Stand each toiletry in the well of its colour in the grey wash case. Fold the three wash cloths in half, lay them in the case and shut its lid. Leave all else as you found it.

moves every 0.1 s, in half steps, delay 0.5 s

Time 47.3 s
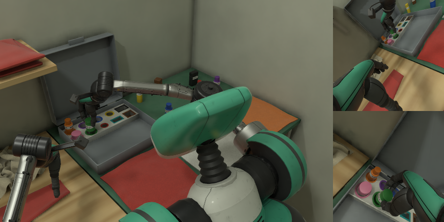C534 R429680495497600501434497575026t515525625i524566625m506566625r490543556l478542550e531646480 L424665411500600500528500404096t515512623i521394624m504394625r487393622l472396602e427660315

R500506500
hold
R501504498
R501506498
R500510500
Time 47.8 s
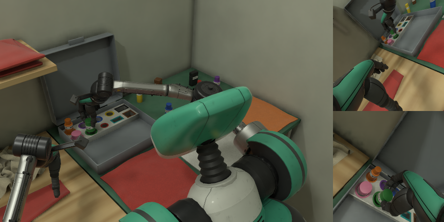C534 R429680495497600502433497575026t515525625i524566625m506566625r490543556l478542550e531647480 L424665411500600500528500404096t515512623i521394624m504394625r487393622l472396602e427660315

R500514500
R502516501
R502516501
R501514498
R501512498
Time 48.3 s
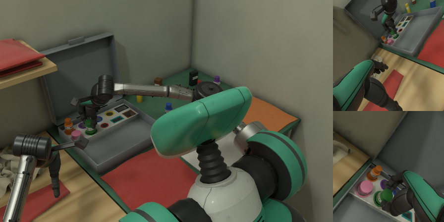C534 R429682495497600503433496575026t515525625i524566625m506566625r490543556l478542550e532647480 L424665411500600500528500404096t515512623i521394624m504394625r487393622l472396602e427660315

R500506500
R500502500
hold
R501500498
hold
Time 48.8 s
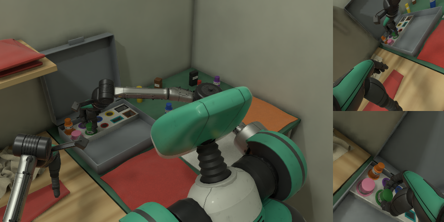C534 R429686495497600503434496575026t515525625i524566625m506566625r490543556l478542550e532649481 L424665411500600500528500404096t515512623i521394624m504394625r487393622l472396602e427660315

hold
Rt502509498i499495498m500497499
Rt501503500i500498500m500499500
Rt500499500i500501500m500501500
Ri500501500
Rt500498500i500502500m500502500
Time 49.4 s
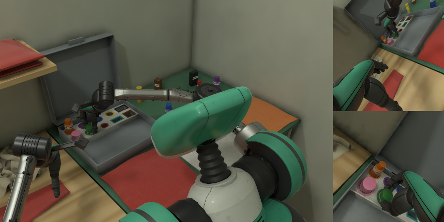C534 R429687495497600503433496575026t515525625i524566625m506566625r490543556l478542550e532650481 L424665411500600500528500404096t515512623i521394624m504394625r487393622l472396602e427660315

Rt500498500i500502500m500503500
Rt500494500i500506500m500506500r500499502l500499501
Ri500508500m500507500l501497503
Rt500497500r500500505l501497505
Ri500503500r500499504l501498506
Rr500499507
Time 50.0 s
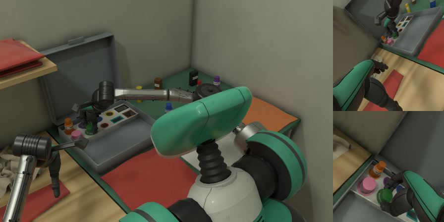C534 R429687495497600503433496575030t515523625i524568626m506568626r490543556l478542550e532650481 L424665411500600500528500404096t515512623i521394624m504394625r487393622l472396602e427660315

Rl500500503
Rr500499503
Rr500500502l500500502
hold
Rr500500501
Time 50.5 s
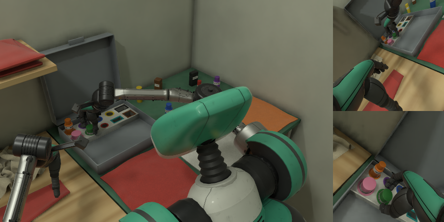C534 R429687495497600503433496575043t515518625i524576626m506575626r490542560l478539555e532649481 L424665411500600500528500404096t515512623i521394624m504394625r487393622l472396602e427660315

hold
R500498500t500501500i499499500m500499500
R500488500t500506499i499497499m500497499r500500499l501500499
R502476501t500502500i500497500m500498500r500499500l501500500
R505454503t500505499i500497499m500497499r500500499
R514440507500502500500t500499500i500499500m500500501r500500501
R540442523500508500500m500501500
R565456541497514501500m500501500
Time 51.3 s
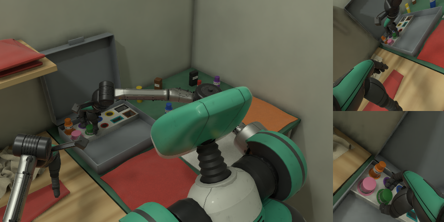C534 R429687495497600503433496575043t515518625i524576626m506575626r490540566l478539560e532649481 L424665411500600500528500404096t515512623i521394624m504394625r487393622l472396602e427660315

R580470551495518502500i500501500e568480534
R584476553495518502500e571486533
R585476553495518502500
R585476553495518502500r500500499
R585476553495518502500
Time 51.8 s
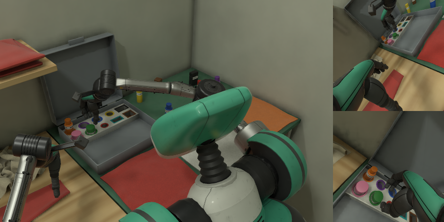C534 R432676497497600503435495576036t515521624i524573625m506573626r490540566l479539560e535645481 L424665411500600500528500404096t515512623i521394624m504394625r487393622l472396602e427660315

R585478553496518500500
R585480553497518501500
R585482555497518501500
R585486555496518503500
R585490555496518503500
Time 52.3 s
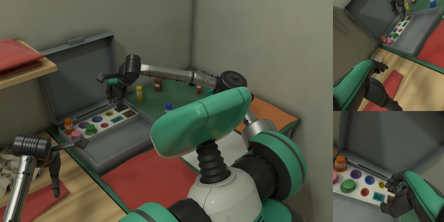C534 R454669510494600500449497586038t515520624i524574625m506573625r490540566l479539560e553642490 L424665411500600500528500404096t515512623i521394624m504394625r487393622l472396602e427660315

R586494556498518504500
R586496556500518504500
R586498558500518504500
R584500557500518504500e560506495
R584500557500518504500
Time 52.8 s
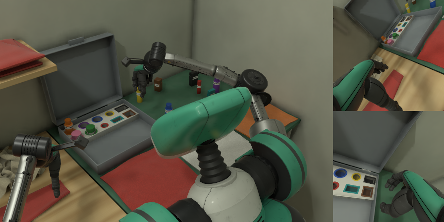C534 R476665524491600498463499593038t515520624i524574625m506573625r490540566l479539560e571643493 L424665411500600500528500404096t515512623i521394624m504394625r487393622l472396602e427660315

R585500555500520504500
R586502556500520504500
R586502558500518504500
R586500558500518504500
R584500557500518504500
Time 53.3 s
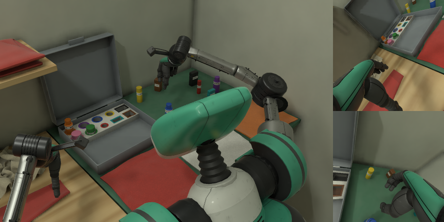C534 R498664539487599499479499598038t515520624i524574625m506573625r490540566l479539560e587646493 L424665411500600500528500404096t515512623i521394624m504394625r487393622l472396602e427660315

R585500555500518504500
R585502555500518504500
R585502555500518504500
R584502557499520506500
R583502554501522507500
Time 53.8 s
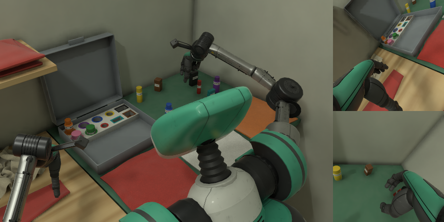C534 R520664554482598501495498600038t515520624i524574625m506573625r490540566l479539560e600650490 L424665411500600500528500404096t515512623i521394624m504394625r487393622l472396602e427660315

R577506552502522505500e519502493
R566520542501516503500e517502492
R549532532
R527536517
R512528508
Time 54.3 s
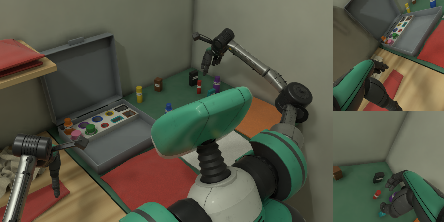C534 R541665568478597504512499599038t515520624i524574625m506573625r490540566l479539560e607653488 L424665411500600500528500404096t515512623i521394624m504394625r487393622l472396602e427660315

R502514501502500501500
hold
hold
hold
R498506499
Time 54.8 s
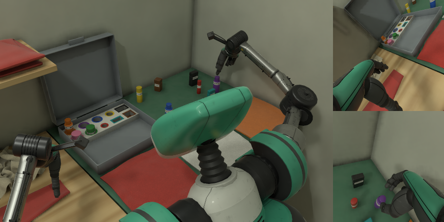C534 R556671578476597506523499597038t515520624i524574625m506573625r490540566l479539560e611654486 L424665411500600500528500404096t515512623i521394624m504394625r487393622l472396602e427660315

R497514501
R497526501
R497532501498500499500
R499530502
R499520502
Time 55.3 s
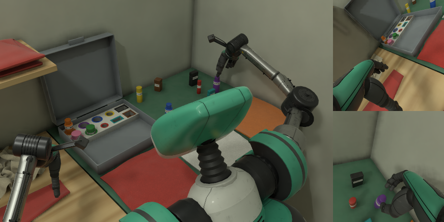C534 R556673578475597507523499597038t515520624i524574625m506573625r490540566l479539560e611655486 L424665411500600500528500404096t515512623i521394624m504394625r487393622l472396602e427660315

R500508500
hold
hold
R500500500t500505500i500496500m500495500
hold
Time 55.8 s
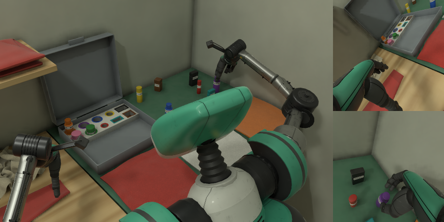C534 R556680579476597506523500597038t515520624i524574625m506573625r490540566l479539560e612656486 L424665411500600500528500404096t515512623i521394624m504394625r487393622l472396602e427660315

Ri500496500m500495500
Rt500504500i500496500m500495500
Rt500504500i500496500m500495500
Rt500504500i500496500m500495500
Rt500504500i500496500m500495500
Rt500504500i500496500m500495500
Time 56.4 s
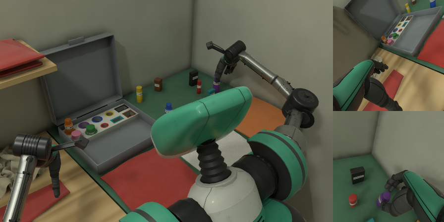C534 R556681579476597506523500597030t515525624i524570625m506569625r490540566l479539560e612657486 L424665411500600500528500404096t515512623i521394624m504394625r487393622l472396602e427660315

Rt500501500i500496500m500495500
Rt500499500i500496500m500500499
Ri500496500
Ri500495500
Rt500505499i500499500m500499500
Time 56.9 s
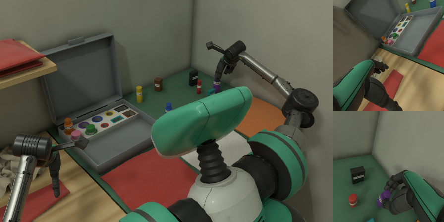C534 R556681579476597506523500597019t515529624i524564625m506562626r490540566l479539560e612657486 L424665411500600500528500404096t515512623i521394624m504394625r487393622l472396602e427660315

Rt501510498i499499499m500496499r500500498l500501499
Rr500500497l500500497
Ri499497499r500500497
Rt500508498i499495499m500496499r500500497l501500497
Rt500510497i499495498m500495498r500500497
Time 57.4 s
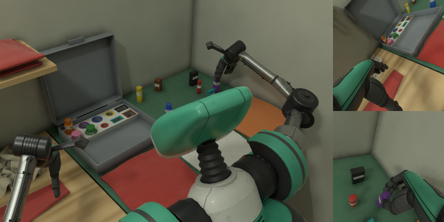C534 R556681579476597506523500597018t515527625i524559626m506562625r490540566l479539560e612657486 L424665411500600500528500404096t515512623i521394624m504394625r487393622l472396602e427660315

Rr500500497l501501498
Rr500500497l500501498
Rl500500498
R501494498r500501497l500500498
R501484498
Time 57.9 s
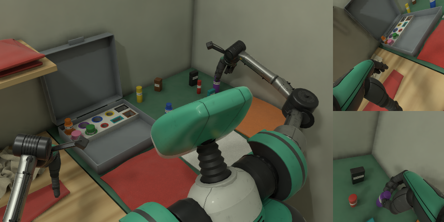C534 R556680579476597506523499597015t515530624i523560626m507561625r490540562l479539556e612657486 L424665411500600500528500404096t515512623i521394624m504394625r487393622l472396602e427660315

R500464500
R498442499t501509498r499501499l500501499
R495424497
R490414493
R471424482500494500500r500502499l500501499
R445450467500484500500
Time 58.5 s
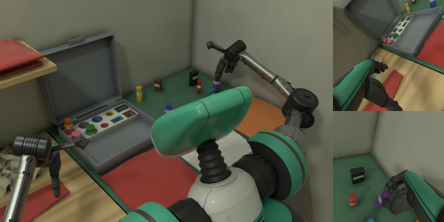C534 R556679579476597506523500597015t515530624i523560625m507561625r490541557l479540553e612657486 L424665411500600500528500404096t515512623i521394624m504394625r487393622l472396602e427660315

R424480455500480500500
R415494451500478500500e489492506
R414500448500480500500e487492505
R416500449500480500500e483494508
R416506449498482499500e478498509
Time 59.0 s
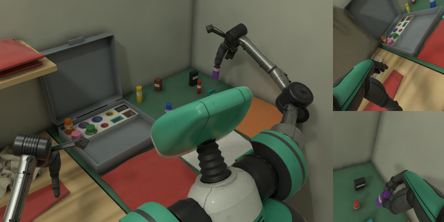C534 R553661577475597506522499598015t515530624i523560625m507561625r490542556l478541552e606651488 L424665411500600500528500404096t515512623i521394624m504394625r487393622l472396602e427660315

R414506448497480501500e475496510
R416504449499480502500e474492508
R416502447499482502500
R416504447500484500500
R416508449500484500500
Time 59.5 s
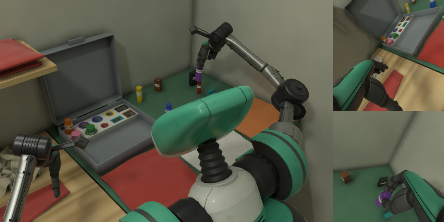C534 R532659565475597502504499600015t515530624i523560625m507561625r490543556l478542551e603650489 L424665411500600500528500404096t515512623i521394624m504394625r487393622l472396602e427659314

R415508451500484500500
R416506449500484500500
R416504447499484502500
R416504447499484502500e452486504
R416506449500482500500
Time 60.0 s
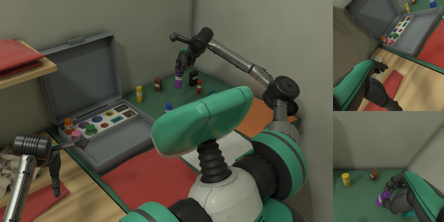C534 R510661551475597497487500599015t515530624i523560625m507561625r490543556l478542551e595648492 L424665411500600500528500404096t515512623i521394624m504394625r487393622l472396602e427659314

R415506451500482500500
R414506453499482502500
R413506455499484502500
R412506457500486500500
R409506457500486500500
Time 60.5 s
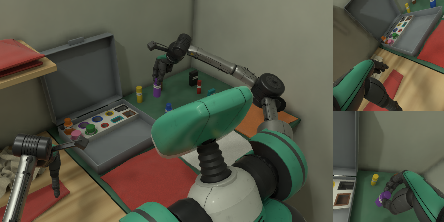C534 R488663538476597493473500596015t515530624i523560625m507561625r490543556l478542551e583646494 L424665411500600500528500404096t515512623i521394624m504394625r487393622l472396602e427659314

R409506459502484501500
R410508462501484503500t501510497i500496499m499494498
R410508462501484503500t501511497i500495499
R410508460500486500500t501513496m499493497
R410506456502490501500i499494498
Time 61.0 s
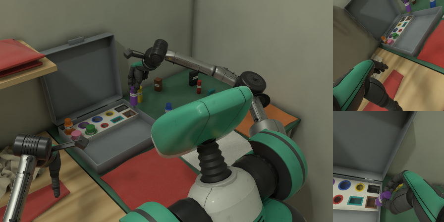C534 R465665526478597489459501591015t515530624i523560625m507561625r490543556l478542551e566645493 L424665411500600500528500404096t515512623i521394624m504394625r487393622l472396602e427659314

R414508453504496502500t501514496i499493498m500492497
R420510454505500503500
R430514456505500503500
R449516467
R471518482
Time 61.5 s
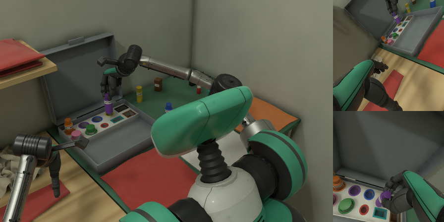C534 R441667516480597486446501584014t515531624i524560625m506560625r490543556l478542551e545644487 L424665411500600500528500404096t515512623i521394624m504394625r487393622l472396602e427659314

R490514493t500511497i499495498m500493497
Rt500509498i499496499m500494498
R500498500
hold
Rm499494497
